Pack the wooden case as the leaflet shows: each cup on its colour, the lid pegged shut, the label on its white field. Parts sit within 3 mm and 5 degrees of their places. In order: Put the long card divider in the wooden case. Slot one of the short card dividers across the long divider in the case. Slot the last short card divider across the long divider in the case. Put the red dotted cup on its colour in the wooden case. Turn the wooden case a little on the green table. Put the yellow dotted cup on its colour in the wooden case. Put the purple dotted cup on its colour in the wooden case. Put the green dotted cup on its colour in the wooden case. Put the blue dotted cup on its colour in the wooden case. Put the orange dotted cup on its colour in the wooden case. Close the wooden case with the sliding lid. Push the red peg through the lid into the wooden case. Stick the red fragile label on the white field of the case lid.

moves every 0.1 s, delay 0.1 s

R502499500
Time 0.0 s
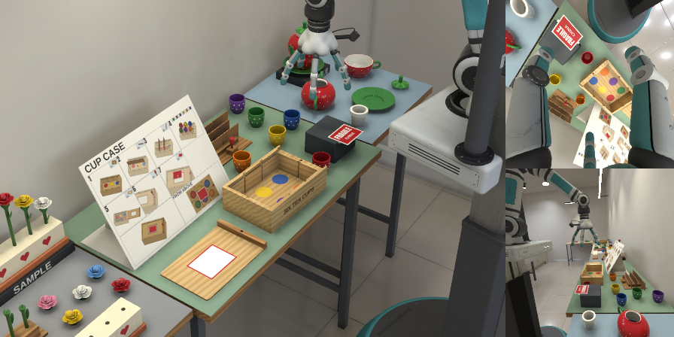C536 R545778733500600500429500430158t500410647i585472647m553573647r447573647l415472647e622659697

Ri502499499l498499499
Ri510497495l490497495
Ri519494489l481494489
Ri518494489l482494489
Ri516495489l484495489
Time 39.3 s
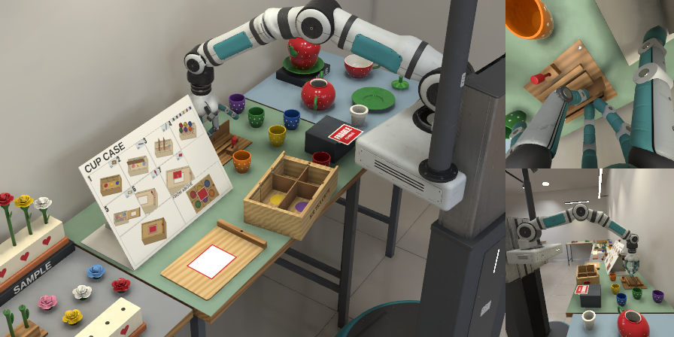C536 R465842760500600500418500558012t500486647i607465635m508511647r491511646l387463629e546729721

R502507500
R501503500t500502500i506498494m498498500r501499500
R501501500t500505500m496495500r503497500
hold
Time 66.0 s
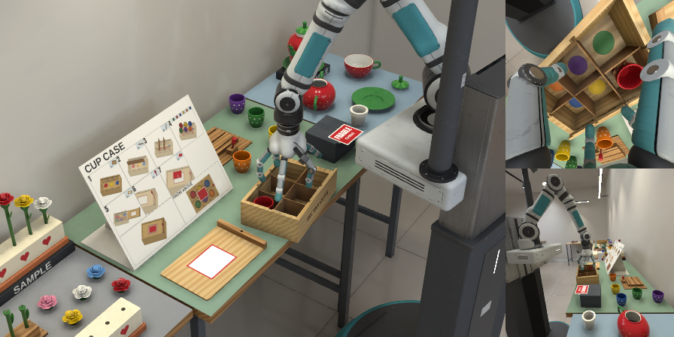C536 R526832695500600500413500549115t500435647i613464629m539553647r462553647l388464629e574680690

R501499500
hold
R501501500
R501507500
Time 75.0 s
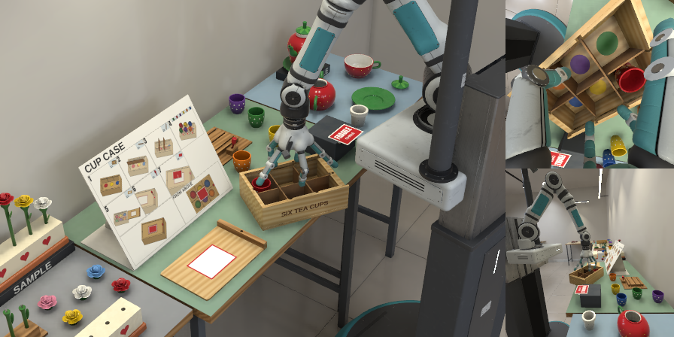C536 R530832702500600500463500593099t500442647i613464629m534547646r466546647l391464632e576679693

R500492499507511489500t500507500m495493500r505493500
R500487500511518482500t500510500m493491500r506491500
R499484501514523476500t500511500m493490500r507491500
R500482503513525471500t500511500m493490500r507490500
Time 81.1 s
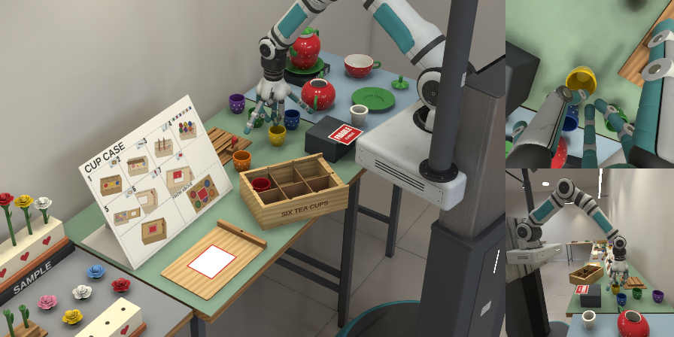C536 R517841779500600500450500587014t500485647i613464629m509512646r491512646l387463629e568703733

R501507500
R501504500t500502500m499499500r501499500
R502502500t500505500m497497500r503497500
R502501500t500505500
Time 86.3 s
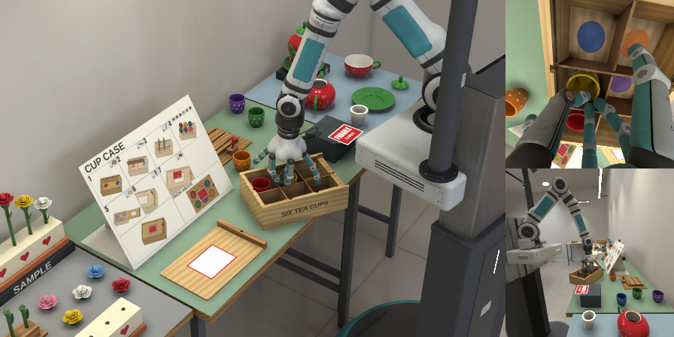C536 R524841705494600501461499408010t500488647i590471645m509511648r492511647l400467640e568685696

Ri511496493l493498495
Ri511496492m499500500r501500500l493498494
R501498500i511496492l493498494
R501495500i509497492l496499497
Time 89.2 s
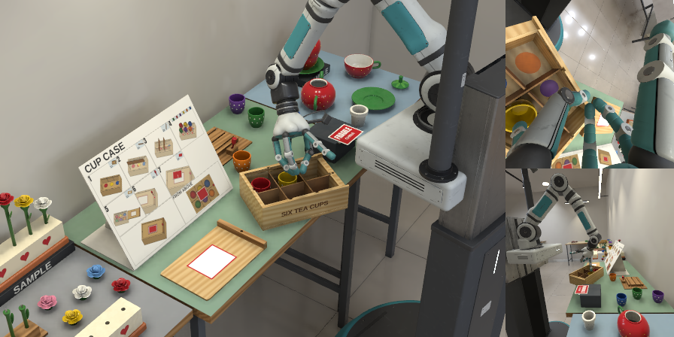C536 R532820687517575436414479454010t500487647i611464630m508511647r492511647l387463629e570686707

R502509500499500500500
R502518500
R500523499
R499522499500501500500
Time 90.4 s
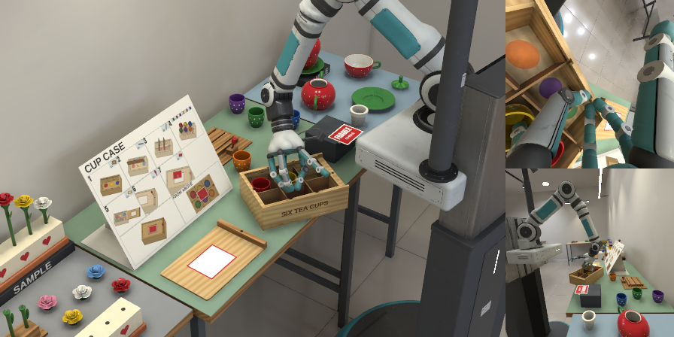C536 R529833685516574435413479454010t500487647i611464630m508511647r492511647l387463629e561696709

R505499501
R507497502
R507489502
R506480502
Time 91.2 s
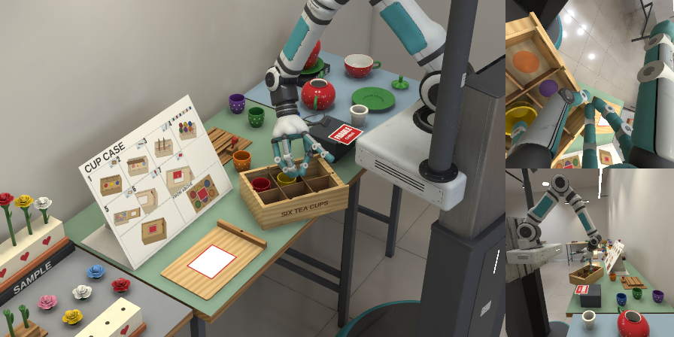C536 R532820686516574435414479454010t500487647i611464630m508511647r492511647l387463629e569687707

hold
hold
R497494514503494500500t500499500m500501500r499501500
R492489530506487501500t500498500m501501500r499502500
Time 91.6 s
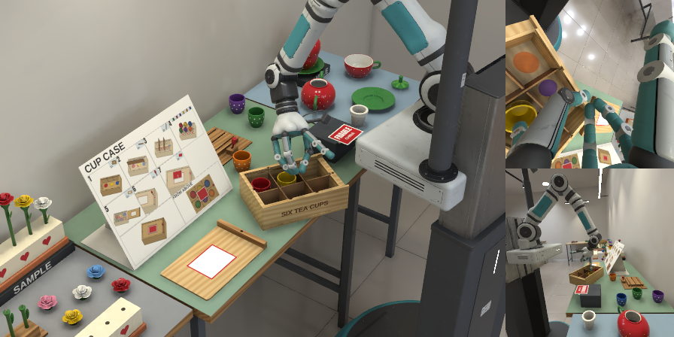C536 R532820687517574435414479454010t500487647i611464630m508511647r492511647l387463629e570686707

R486492545508482502500
R483500554509480503500r499501500
R481505559509478504500t500499500
R482508559509478505500
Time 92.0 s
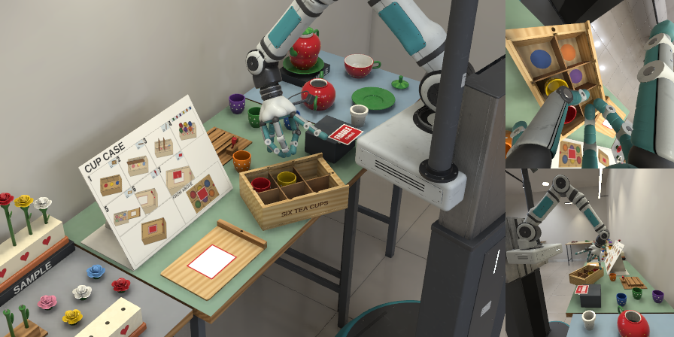C536 R525818707529582451430483431013t500486647i611464630m509512647r491512647l387463629e568689709

R483510559509478506500
R483510559509478506500
R483510559509478507500
R483511559508477508500
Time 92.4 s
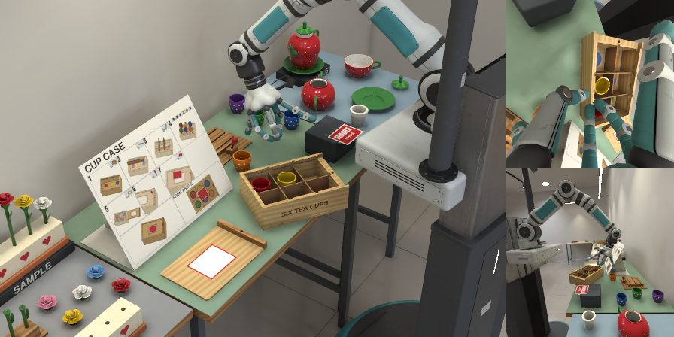C536 R517823733535589471457488411014t500485647i612464630m509512647r491512647l387463629e562697715

R484511559507477509500
R483511559507478509500
R483511559506478509500
R483511560506478510500
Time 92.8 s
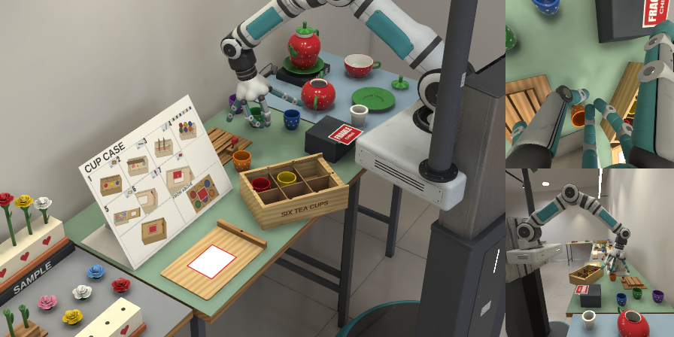C536 R509827759530595490489494401014t500485647i612464630m509512647r491512647l387463629e559704722

R484511560505477511500
R484511559504477511500
R484511560503478511500
R484511560502478511500
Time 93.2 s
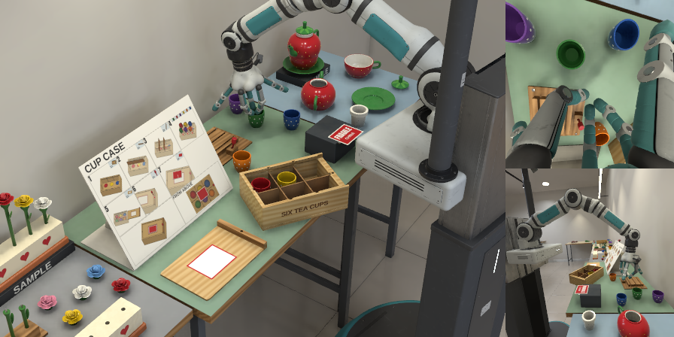C536 R501832784517598503522500402014t500485647i612464630m509512647r491512647l387463629e559712730

R484511560501478511500
R484511558501478511500
R488509547500482509500
R492506533500488507500
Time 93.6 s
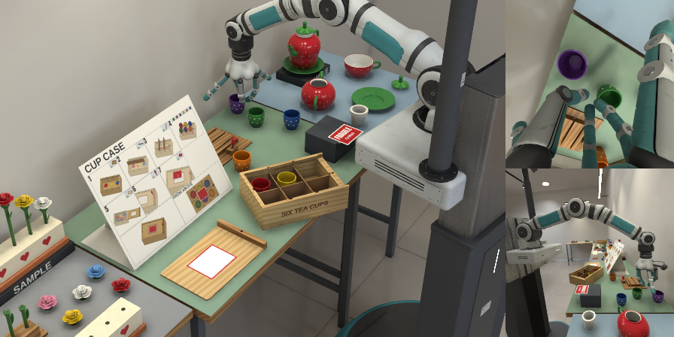C536 R494837809501600507550505414014t500485647i612464630m509512647r491512647l387463629e560727741

R496503517500494504500
hold
hold
hold
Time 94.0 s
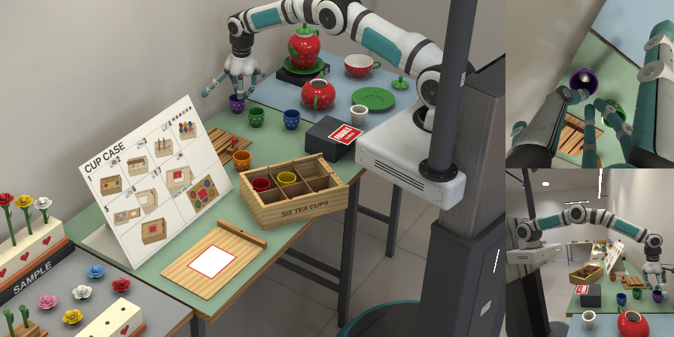C536 R492839815496600506557507418014t500485647i612464630m509512647r491512647l387463629e561736745

R502506499501500501500
R503513499
R503514499
R502511500
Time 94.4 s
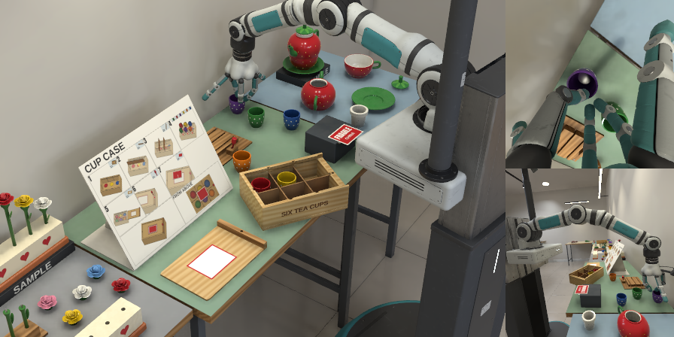C536 R492842815496600507557508418014t500485647i612464630m509512647r491512647l387463629e561736745

R501507500
R501504499t500502500i501500499m498498500r501498500
R501501499t500506500m496495500r503496500
R502501500r503496500
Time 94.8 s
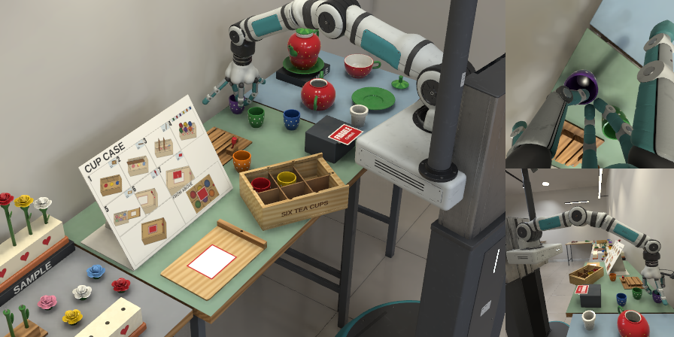C536 R492845815496600507557508418012t500486647i611464631m508511647r491511647l387463629e560739746

R502500500t500506500i502499498m496494500r504495500
Rt500506500m495494501r504495500
Rt500501500m496495501r505494502
Rt500504497m496495495r504495498l501500501
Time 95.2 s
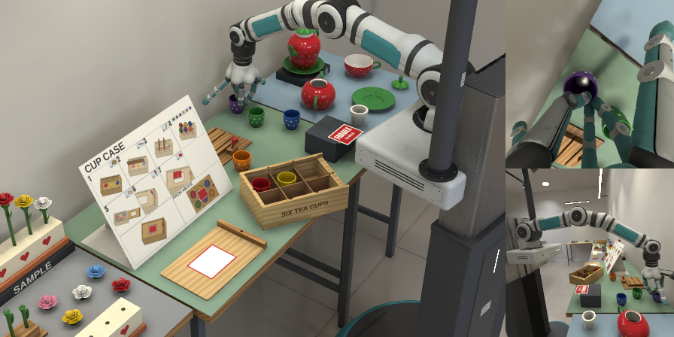C536 R492846815495600507557508418003t500491648i611464631m506508651r493508649l387463629e560739746

R501497499500501501500t500508494i499500501m493491491r506493493l504501504
R502484497500507500500t500513492i495502504m491490489r508491489l506502505
R504468493499515500500i492503506l506502505
R507458480498523500500i494502505m492490492l506502505
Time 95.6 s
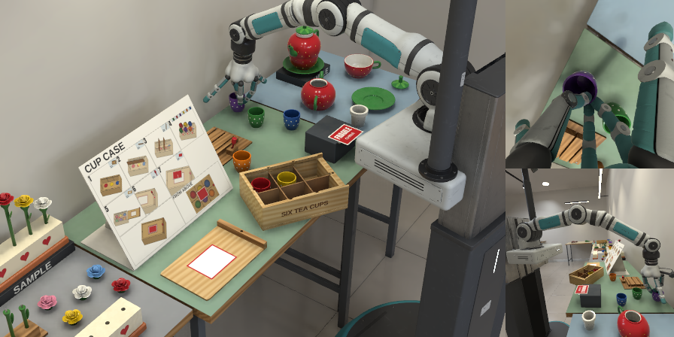C536 R492842814496600507551508414002t500492646i609465633m506506648r493507648l392465633e561736745

R511457466498529500500t500510494i494502505l506502505
R514464455498531499500i494502504l506502505
R516473448497531499500i494502504r509491492l506502504
R518482444497532500500i494502504
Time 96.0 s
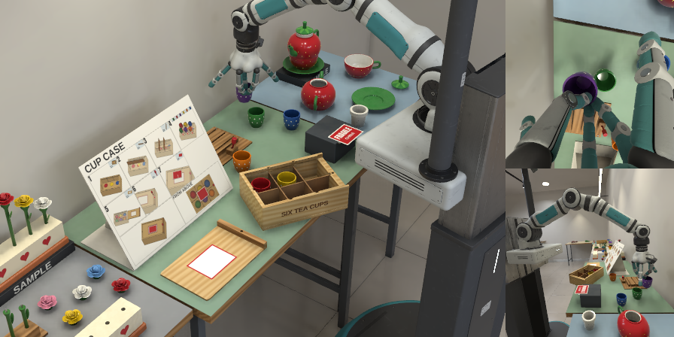C536 R497826799499600506512506401002t500493646i601467639m506507648r493507648l398467638e563715738

R518488443497532500500i493502504
R519492442497531500500l504502502
R518494442497531500500r508491493l505502503
R519496442497532501500i497501502l506502503
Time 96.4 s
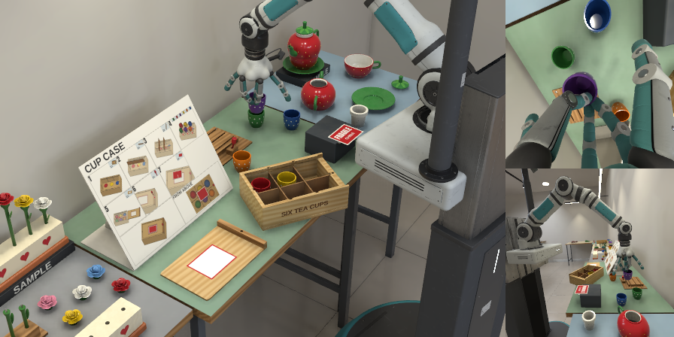C536 R504821775500600503466502406002t500493646i594470643m506507648r493508647l403469641e568698726

R519496442498532501500i497501501m493490493l505502503
R519496442498532501500
R518496442497531501500l504501502
R519496443497531502500i499500501r509491493l502500501
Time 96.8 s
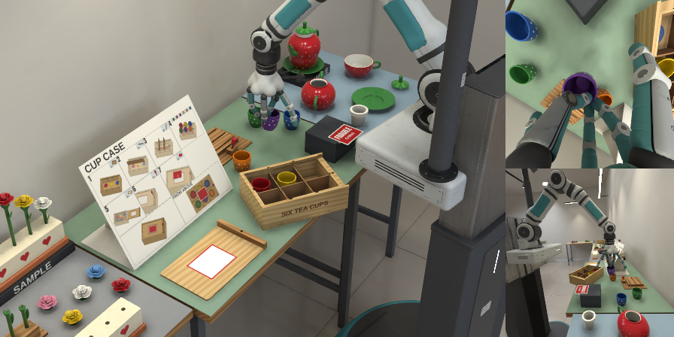C536 R512820750498600500427499432002t500493646i590471645m506507648r493508647l408471644e574686714

R519496443498532502500
R519497442498532502500
R518498442499532502500
R518500442499532502500
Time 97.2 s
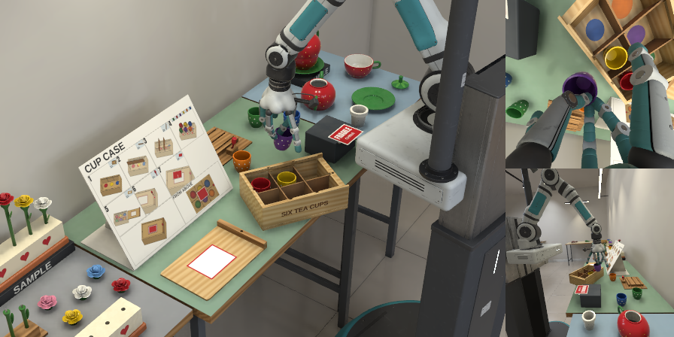C536 R520819725495600500404495472002t500493646i590471645m506507648r493508647l410471645e581678702

R519503443499531502500i501500499m493490493r509490492
R518508447499530502500
R516512451499528502500
R512517463499524502500i499500500m494491494r510490492
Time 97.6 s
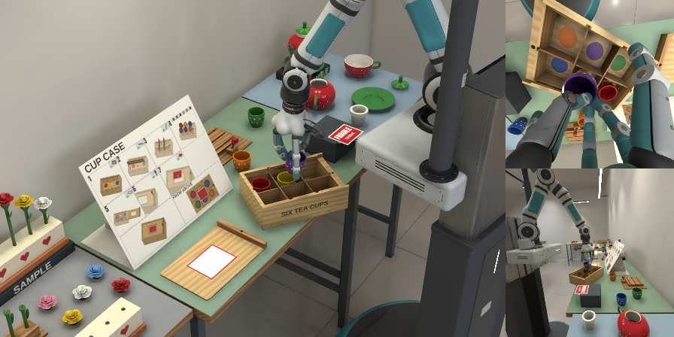C536 R527822702492600503402492516002t500493646i590471645m506507648r493508647l410471645e586674692

R508520477499518501500
R504515490499511501500
R502506497
hold
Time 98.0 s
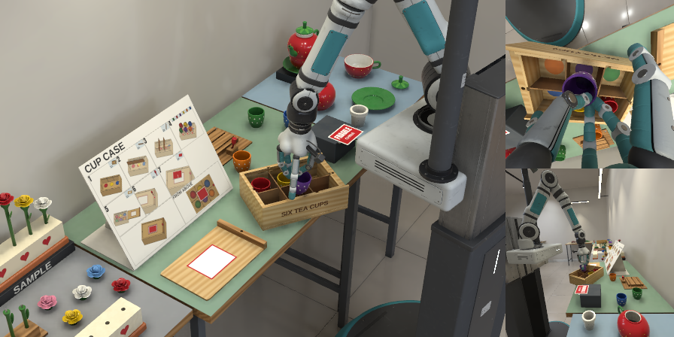C536 R529829693491600504408490538002t500493646i589471645m506507648r494508647l410471645e582675687

hold
R500499501497500498500
R499500501495500498500r510490491
R499507501
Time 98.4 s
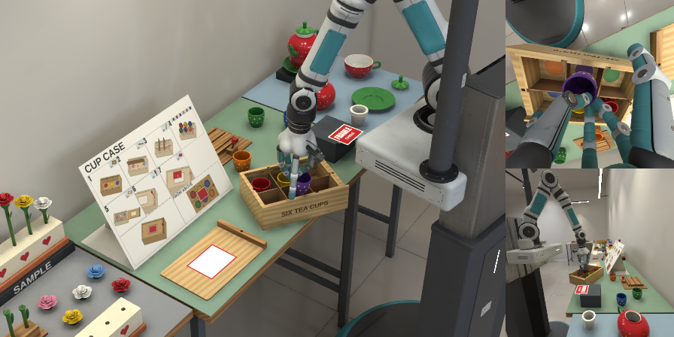C536 R529829693493600501408493538002t500493646i589471645m506507648r494508647l410471645e581676688

R501515501
R501520500
R501521500500500500500
R501518500
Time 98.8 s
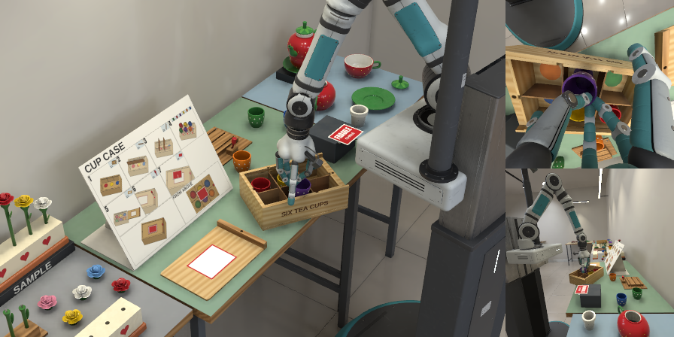C536 R529836693493600499408494538002t500493646i589471645m506507648r494508647l410471645e575679689

R502514500
R502509500m494492495r511489491
R502507500t500507495m495494496r508492493
R500504500t500503499m498498499r503497498
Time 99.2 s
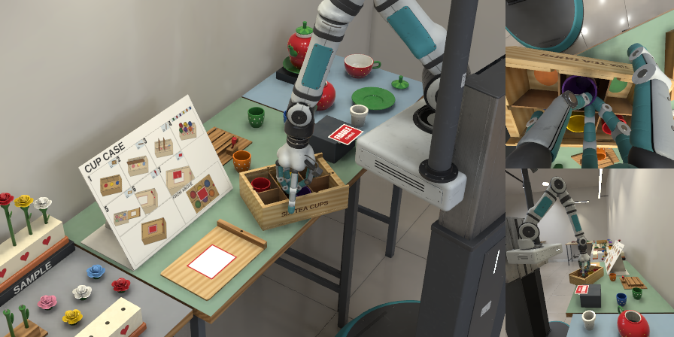C536 R529842693493600499408494538002t500493646i589471645m507507648r494508647l410471645e569683690

R501502500t500499500m500500499r499500500
R501500500m500501500r499500500
Rt500499499m500501499r500501499
R500499501m501501499r500501499
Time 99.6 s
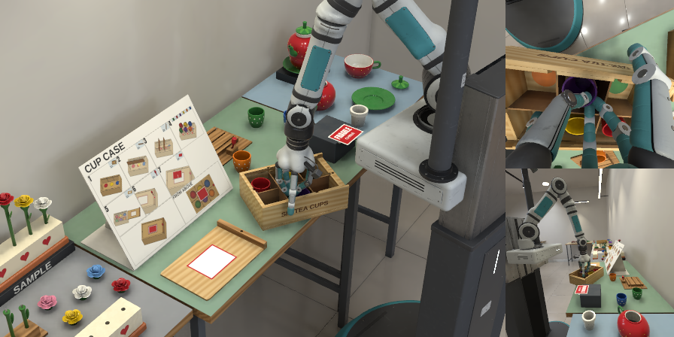C536 R529843693493600499408494538005t500491646i589471645m507508649r493509648l410471645e568684690

R500498501t500497500m502502500r499502500
R499496501t500497500m502502500r499501500
R499495501i507498497m501502500l494498496
R500496501t500499500
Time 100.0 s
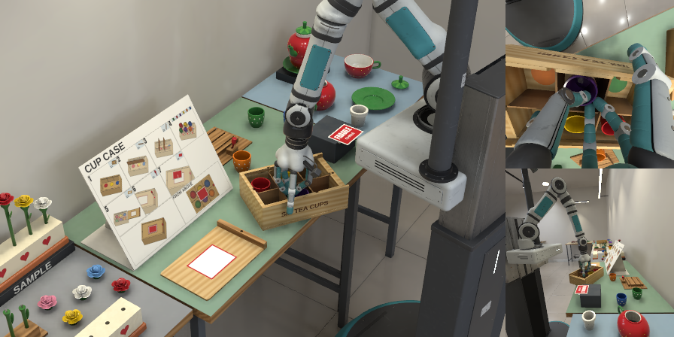C536 R528842694493600499408494538010t500488646i589471645m509510648r492511647l410470645e568684690

Rl494498497
hold
R501499500i509497494m499500499l492497495
R501498500i511496492r501500499l489496492
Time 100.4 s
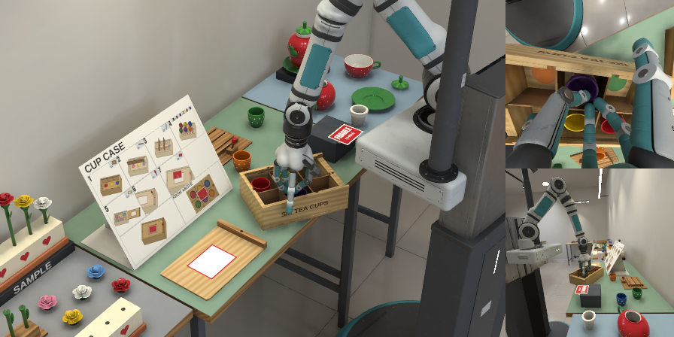C536 R528841694493600499408494538011t500488646i596469642m509511648r492511647l403468641e569684690

R501494500i512496492l489497492
R501490500i510497492l490497492
R501484500i507498494
R502480500i505499496l496499496
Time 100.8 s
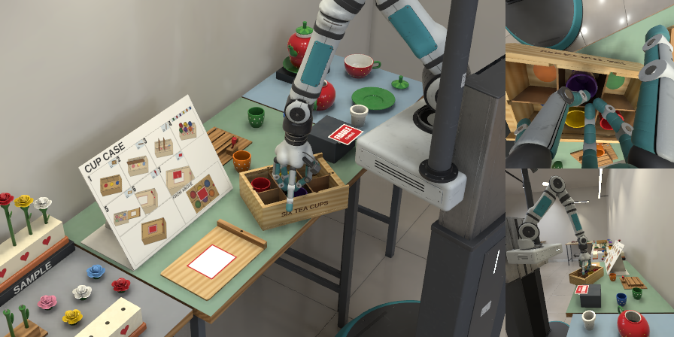C536 R528839694493600499408494538010t500488646i609464633m508511647r493511646l391464632e571682690

R501478500
R501481500
R501488500
Rl499500499
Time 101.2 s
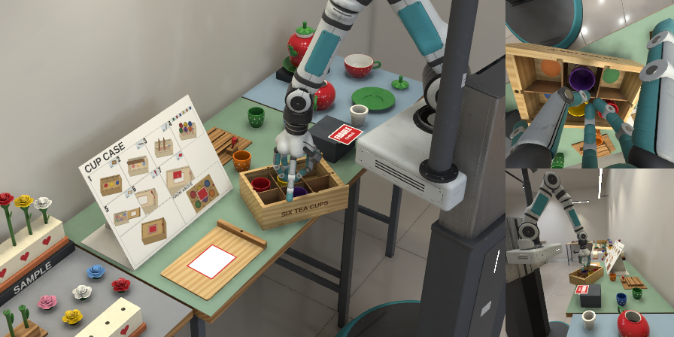C536 R528830694493600499408494538010t500488646i613464629m508511647r493511646l388464630e578677689

hold
hold
R499500512500510500500t500497500m501502499r499501500
R497501525500522499500
R495502536500531499500m500501500
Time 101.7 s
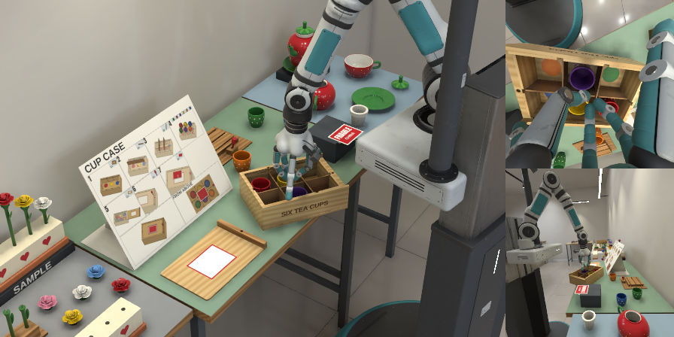C536 R528830695493600500410494543010t500487646i613464630m508511647r493511646l387464629e579677690

R494503541500536499500
R494503543500538500500
R493503544500539500500
R493503544500539499500
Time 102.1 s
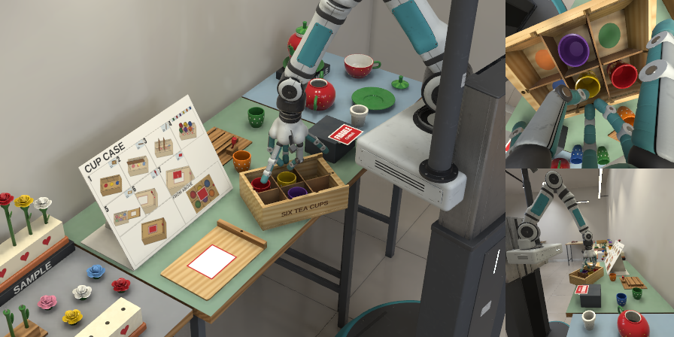C536 R525832712495600502442496581013t500485646i613464630m509512647r492512646l387464629e576680697

R494503544500539499500
R494502544500538500500
R494502543500538500500
R493502543500539500500
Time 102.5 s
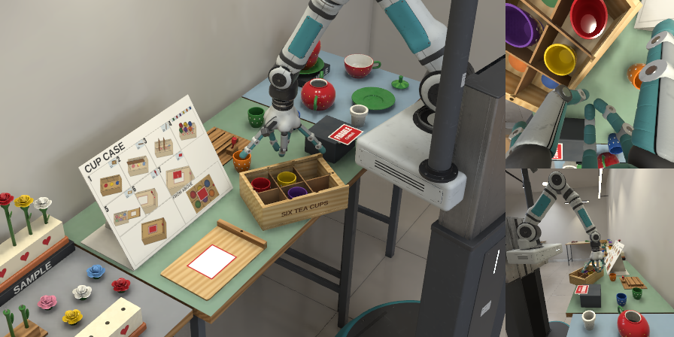C536 R521833731498600503495497600013t500485646i613464630m508512647r492512646l387464629e572684707

R493503544500539500500
R494503544500539500500
R494503543500539500500
R494502543500538500500
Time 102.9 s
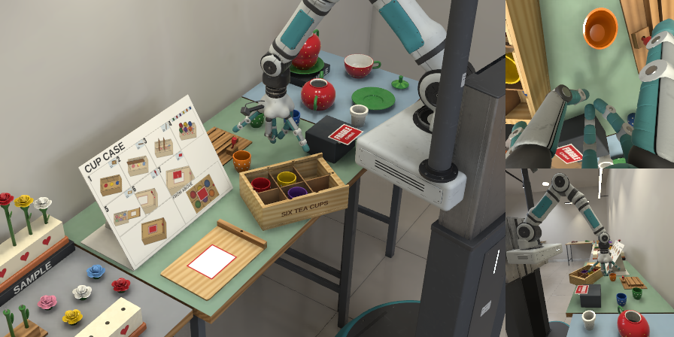C536 R518835749500600502551498586013t500485646i613464630m508512647r492512646l387464629e570690716

R494502543500538500500
R493502544500539501500
R493502544500539501500
R494503544500539501500
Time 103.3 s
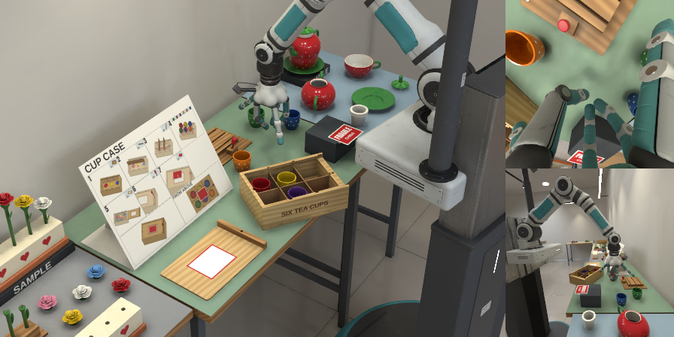C536 R515836768502600501589498545013t500485646i613464630m508512647r492512646l387464629e568698726

R494503543500539501500
R494502543500538501500
R494502542501537501500
R495502534501530500500
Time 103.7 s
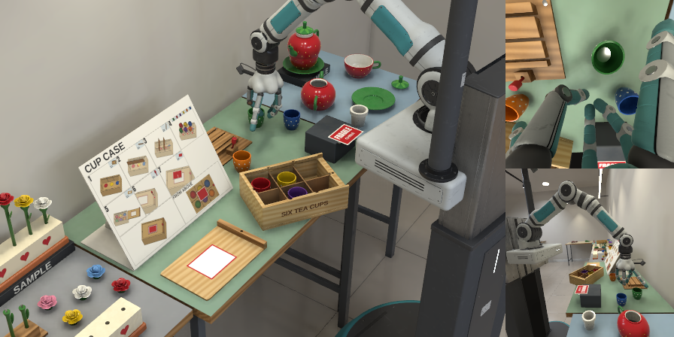C536 R511838787501600499599499489013t500485646i613464630m508512647r492512646l387464629e567707735

R497501523500521500500
R499500511500511501500
R501499503
hold
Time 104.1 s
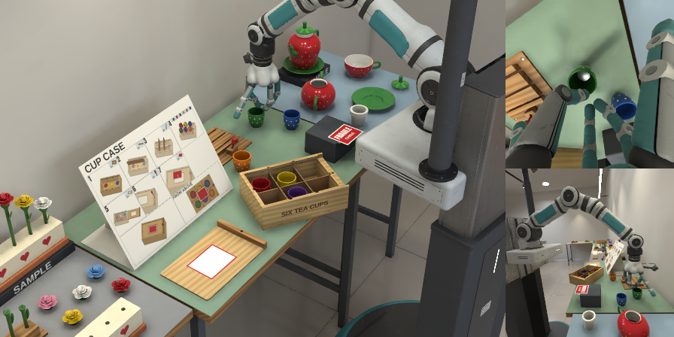C536 R509839797500600499590499457013t500485646i613464630m508512647r492512646l387464629e567714740

hold
R501506500501499500500
R502513499
R502514498
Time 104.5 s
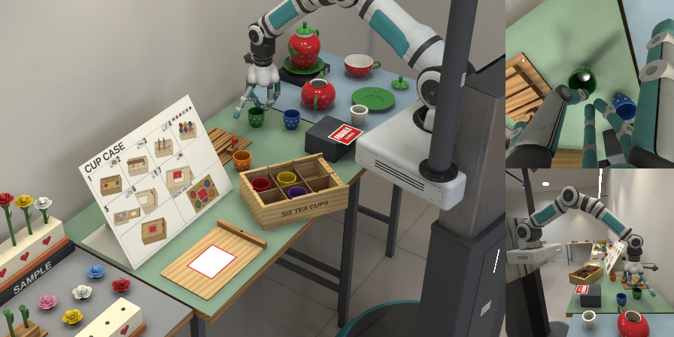C536 R510840797500600500590500457013t500485646i613464630m508512647r492512646l387464629e566714740

R502511499
R502507500
R502504500t500501500m499498500r500499500
R501501500t500504500m497496500r502496500
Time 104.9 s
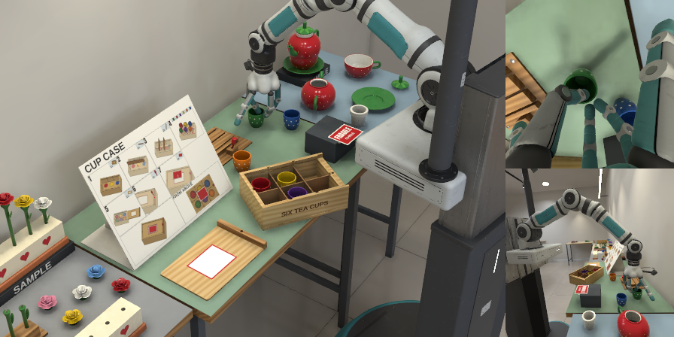C536 R510845797500600500591500458013t500485646i613464630m508512647r492512646l387464629e565717741

R501501499m497496500
Rt500504500m497495499r503496500
Rt500504500m496495501r504496500
Rt500504501m495494502r504496501
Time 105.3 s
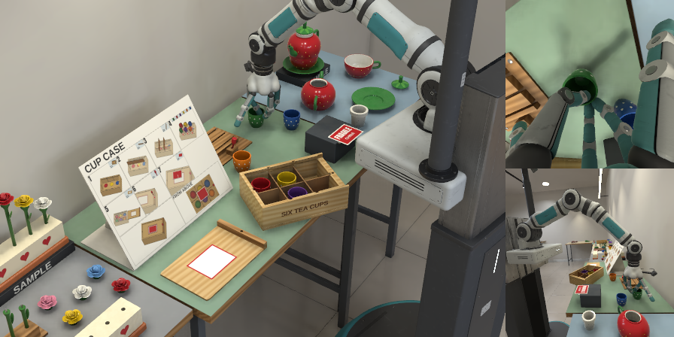C536 R510846797500600500591500458006t500489646i613464630m507508647r493508647l387464629e565718741

Rt500504500r505495501
R501496499500499500500t500502498m496496495r504497497l501500501
R502484495500495500500t500505496i497501502m494494492r505495494l502500502
R502470488500489500500t500508494i493502506m493493491r506495492l505501505
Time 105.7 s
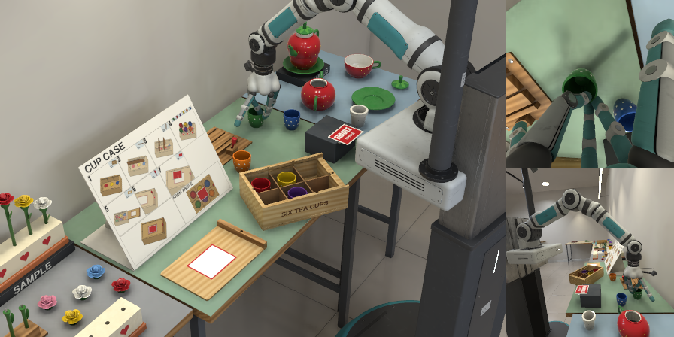C536 R510845797500600500591500458002t500491648i613464630m506506651r494506650l387464629e565717741

R503463471500482499500t500508495r506495494l506502505
R504465455500478499500t500509495i494502505m491491495r507493495l506502505
R504472445500476498500i494502505m491490495r507492495l506502505
R504479441500476498500t500510495i494502505m490489494r508491494l506502505
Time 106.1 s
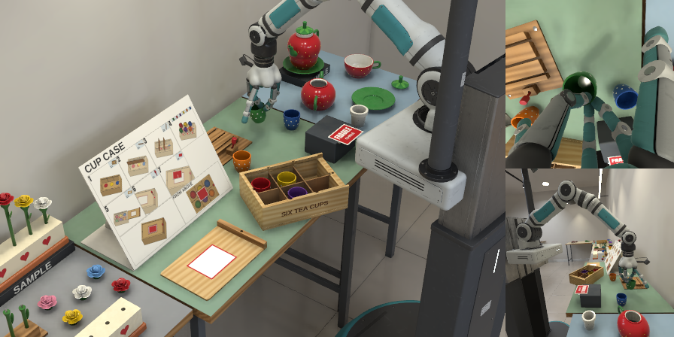C536 R511832785501600501598499480001t500492646i606466635m506506648r494506647l393465634e568703733

R504485439499476498500i494502504l506502504
R505488438499476498500i496501502m490489492l506502504
R505491438499476499500t500510494l506502504
R505492438500476499500i496501502l507502504
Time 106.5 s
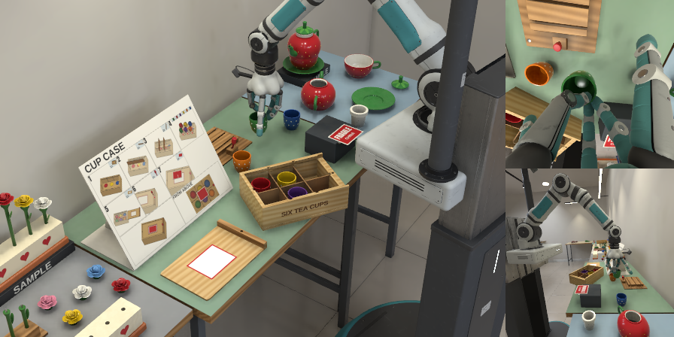C536 R512825760503600502599496516001t500492646i599468641m506505649r494506647l400468639e571691718

R505492438500476498500i494502504
R505492438500476498500
R505493438500476499500i495502502r509492493l504502502
R505493438499476499500i499500500l504502502
